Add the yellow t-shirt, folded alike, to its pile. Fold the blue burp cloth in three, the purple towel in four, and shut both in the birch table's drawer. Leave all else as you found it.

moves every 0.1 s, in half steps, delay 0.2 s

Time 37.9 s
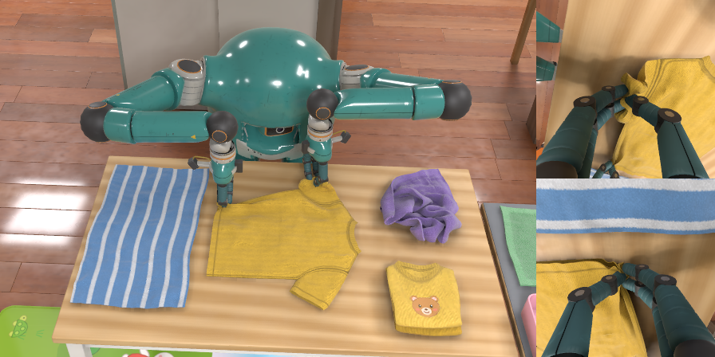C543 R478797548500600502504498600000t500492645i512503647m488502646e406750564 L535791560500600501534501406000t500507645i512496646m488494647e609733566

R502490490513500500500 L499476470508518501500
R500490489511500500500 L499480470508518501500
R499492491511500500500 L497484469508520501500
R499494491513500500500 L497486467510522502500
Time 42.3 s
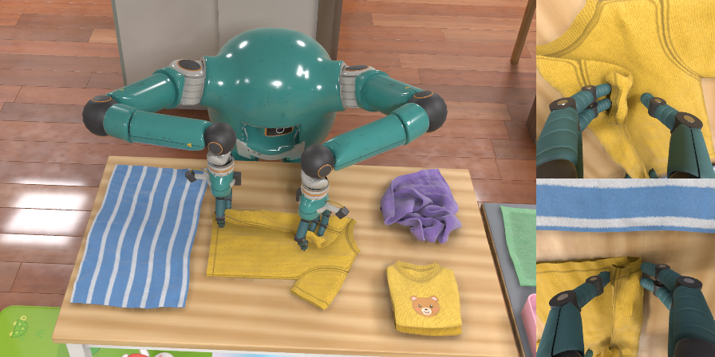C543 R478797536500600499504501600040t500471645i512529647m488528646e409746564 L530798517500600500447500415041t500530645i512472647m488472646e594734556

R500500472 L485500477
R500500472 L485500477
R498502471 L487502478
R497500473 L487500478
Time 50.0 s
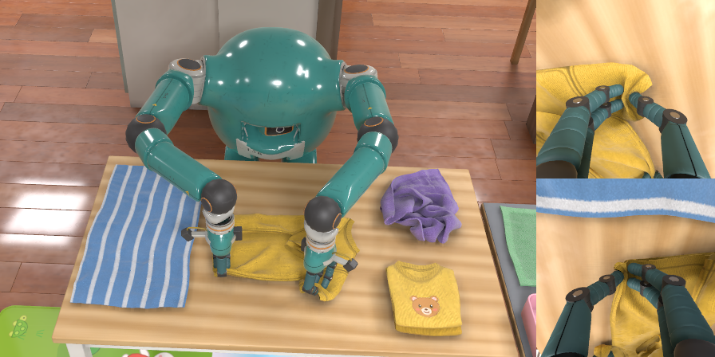C543 R479799496500600504493496600003t500490645i512510646m488509646e434750552 L533801484502600504447504416005t500512646i512490647m488491647e567746547

Rt500506500i500495500m500495500 Lt500493499i500506499
R500506500t500507499i500495500m500494500 Lt500497499i500506499m500502499
Rt500502499i500494500m500498500 Li500507499
Ri500493499m500499499 L501508498t500495498i500503499m500504498
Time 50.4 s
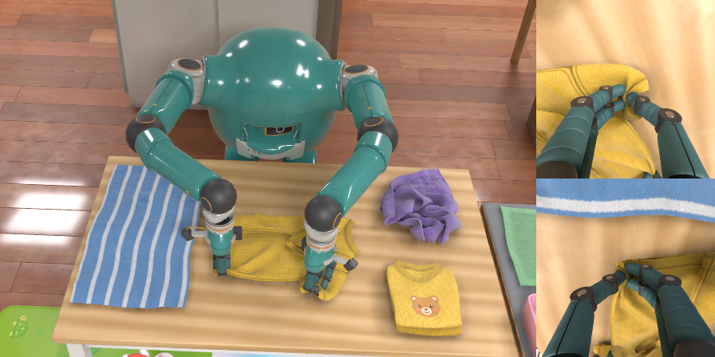C543 R479798496500600504493496600000t500492647i512508647m488508647e434750552 L533800484502600504447505416000t500510647i512492648m488494648e567746547

Rt500511495i500492497m500492497 Lt500483492i500512494m500514494
R499508497t500525487i500484491m500482491 Lt500471483i500520488m500523488
Rt500535477i500476485m500474485 Lt500464475i500528483m500529483
Rt500536475i500473483m500472483 Li500527484
hold
Lt500467477
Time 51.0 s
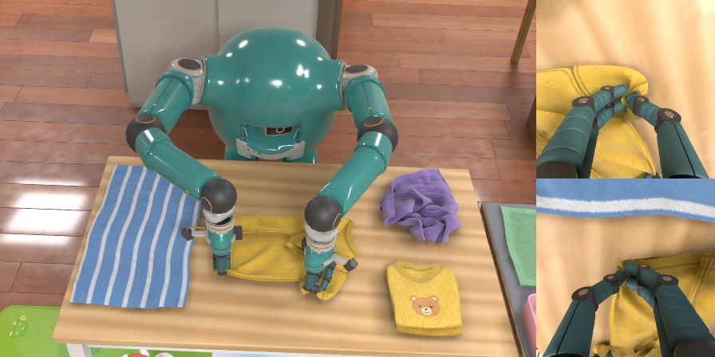C543 R479798496500600504493496600000t500494646i512506647m488506647e434750552 L533801484503600504447505416000t500507646i512495646m488496647e567746547

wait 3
R500504500 L500494500499498502500
R500502500498500499500 L499484502497494503500
R500500500496500500500 L500478504497492503500
R499496502496500500500 L502476507497492501500
R499494502496500500500 L501474509496490500500
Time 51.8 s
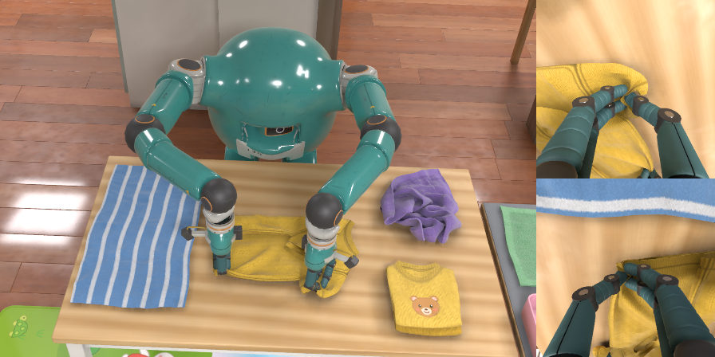C543 R479798496500600504493497600000t500494646i512506647m488506647e434750552 L533798484501600503449503414000t500507646i512495646m488496647e568745547

R501494503494500500500 L500476511495488502500
R500492504494500500500 L500476513495486502500
R500490506494500500500 L499474515496484500500
R500490506490500498500 L499474519494480500500
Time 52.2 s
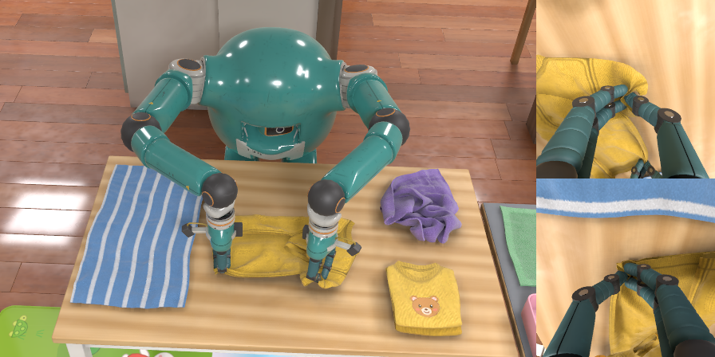C543 R479797497500600499493501600000t500494646i512506647m488506647e432749553 L533793486500600500456500410000t500507646i512495646m488496647e573741549

R500492506488500498500 L500478523493478502500e530468518
R499492508488500498500 L499478525493476502500e531470520
R498492510490500498500 L499482525493476502500
R498492510489500500500 L498484527490476503500
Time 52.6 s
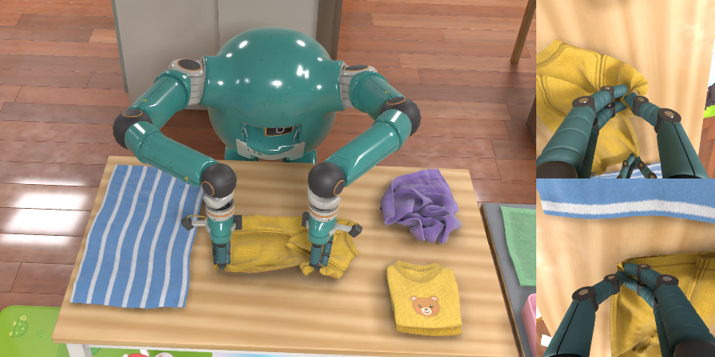C543 R479795498501600492494508599000t500494646i512506647m488505647e427748555 L533788491500600494471495405000t500507646i512495646m488496647e578735552

R501492509487500500500 L498488527490476503500
R501492509488500498500 L498488527492476504500
R498494510488500498500 L500490530492474504500
R500496511489500500500 L499492532491474501500
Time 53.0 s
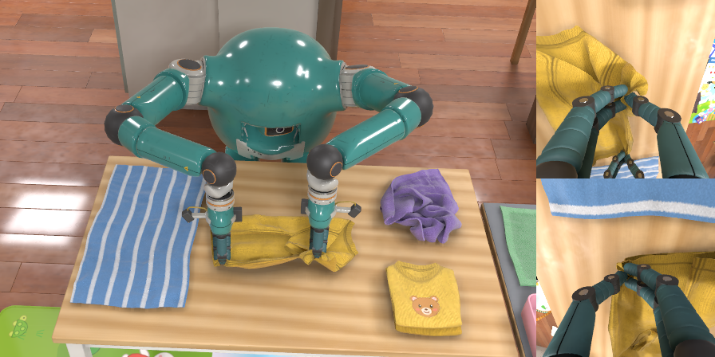C543 R479793500501598482494518598000t500494646i512506647m488505647e422747557 L532784496500599487489487401000t500507646i512495646m488496647e585730555

R500498511489500500500 L499496532491474501500
R499500508487500500500 L498502529490474503500e522500508
R497502507487500500500e483492511 L498506529489474502500e525512503
R499504508487500500500 L498510529489474502500e521512501
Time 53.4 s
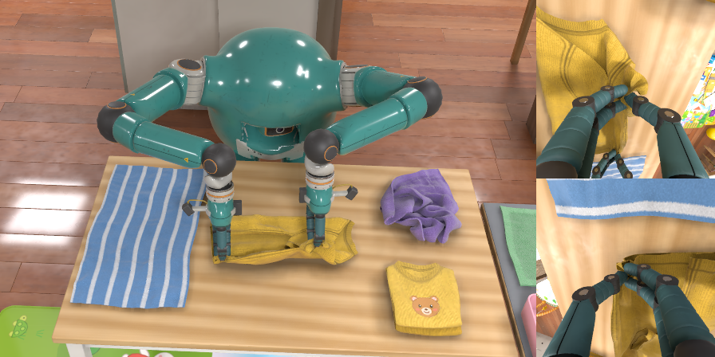C543 R479792502502596474494526596000t500494646i512506647m488505647e418746559 L532783503501598481509481402000t500507645i512495646m488496647e590726559

R500502506487500500500 L496510526489474502500e514504503
R502504507489500500500 L497512525489474500500e508506501
R500504506489500500500 L497514525489476500500e506512496
R500504506490500498500 L498516523489478500500
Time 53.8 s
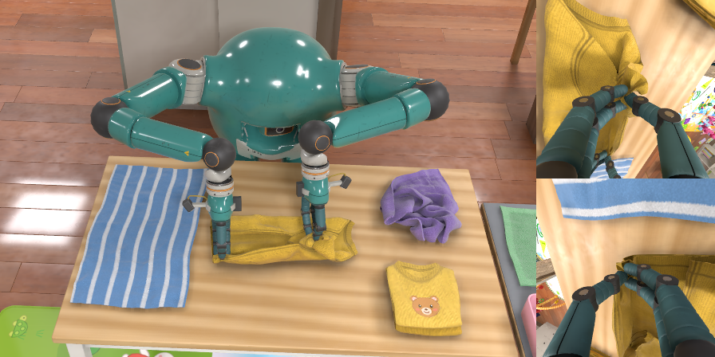C543 R479793503502593464494536593000t500494646i512506647m488505647e414745561 L531785509505596472528472408000t500507645i512495646m488497647e595728560

R500504506490500498500 L497514520491478501500
R500506506492500499500 L497516518494480500500
R499504504492500499500 L498518516494482500500
R499506502492500499500 L499518515491482501500
